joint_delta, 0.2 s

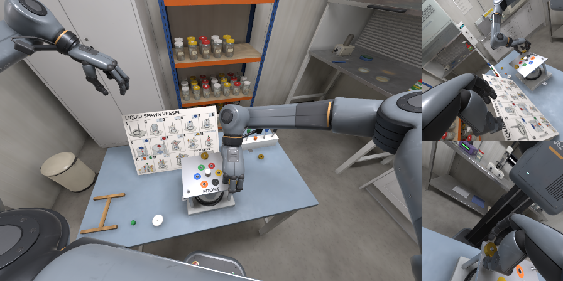R joints 92 38 -103 88 -47 88 47, 376 -20 197, -7 0 -100, -99 -13 7, 35, tips 16 21 123, 26 73 124, 6 73 125, -13 41 61. L joints 62 95 -58 70 -44 89 102, 523 421 412, 0 0 -100, -33 94 0, 40, tips 16 -18 123, 26 -75 125, 6 -75 125, -13 -40 67. Torso joints 718. Base. Head 10 48. Camera 128 14 671, 66 12 -74, 18 -98 0

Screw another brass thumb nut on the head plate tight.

R511475497489475535450501t501500500i500500500m500500499r500499504 L501500500503499499502501t500501500i500500500m500500500r500500500 B500500500
